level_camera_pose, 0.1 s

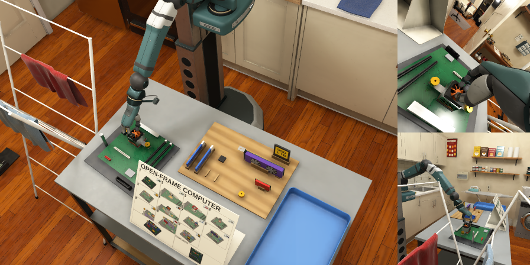R -412 1451 1030, 2 100 -2, -63 0 -78, 15, tips 15 33 123, 21 62 124, 4 63 125. Base. Camera 1547, -8 82 57, 100 9 0
R397863507502600498437500422015t500500500i500500500m500500500 B500500500

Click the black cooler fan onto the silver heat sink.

R397863507502600498437500422019t500496501i500502501m500501501
